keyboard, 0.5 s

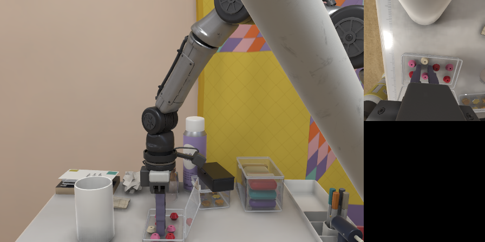R -44 407 758, 0 100 0, 1 0 100, 16. Camera 425, 0 22 98, 100 0 0

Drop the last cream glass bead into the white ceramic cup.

> a10 z10
